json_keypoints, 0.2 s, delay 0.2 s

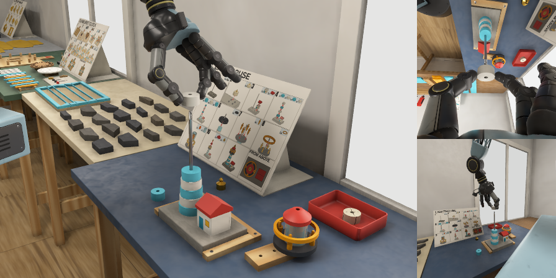R 467 -269 312, -11 -46 -88, 95 -30 4, 36, tips 0 -32 176, 30 110 167, 0 27 178, -30 111 168. Camera -281 -840 576, 76 53 -37, 57 -82 0
{"arm": {"points": [480.6, -213.3, 417.8, 440.8, -260.4, 311.1, 494.1, -277.3, 313.4], "thumb": [0.0, -31.8, 175.8], "index": [30.3, 110.4, 167.4], "middle": [0.0, 27.4, 178.1], "ring": [-30.3, 110.8, 168.3]}}

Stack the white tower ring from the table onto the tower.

{"arm": {"points": [479.2, -213.3, 407.3, 446.5, -262.6, 300.9, 485.7, -275.0, 302.5], "thumb": [0.0, -29.0, 175.0], "index": [30.3, 110.4, 167.3], "middle": [0.0, 22.8, 176.9], "ring": [-30.3, 116.4, 163.7]}}
